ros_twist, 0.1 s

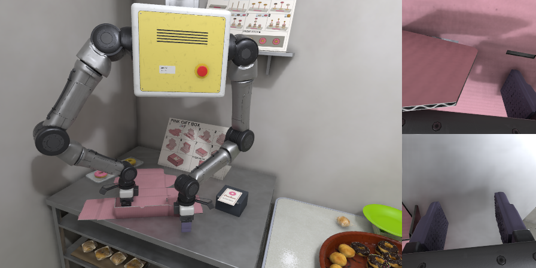R -78 -31 32, 0 0 -100, -100 1 0, 60. L 86 208 15, 0 0 -100, 100 -1 0, 90. Base. Camera -911 87 722, 92 -18 -34, -17 -98 5

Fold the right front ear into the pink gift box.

right_twist: {linear: {x: 0.138, y: -0.020, z: 0.002}, angular: {x: 0.00, y: 0.00, z: 0.00}}
right_gripper: {position: 0.060}
left_twist: {linear: {x: 0.000, y: 0.000, z: 0.000}, angular: {x: 0.00, y: 0.00, z: 0.00}}
left_gripper: {position: 0.090}
cmd_vel: {linear: {x: 0.000, y: 0.000}, angular: {z: 0.00}}
